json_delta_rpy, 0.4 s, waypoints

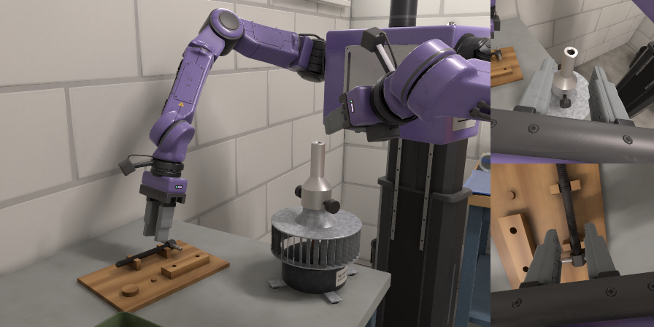R 622 -177 69, 25 3 -97, 12 -99 0, 29. L 457 170 324, -35 -86 -38, -93 38 0, 42. Camera 1036 624 440, -61 -75 -24, -77 63 0

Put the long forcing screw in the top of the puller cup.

{"right": {"position": {"x": 10.1, "y": 0.8, "z": -34.5}, "rotation": {"roll": 0.4, "pitch": -0.3, "yaw": -0.5}}, "left": {"position": {"x": 0.3, "y": -0.2, "z": -0.1}}}
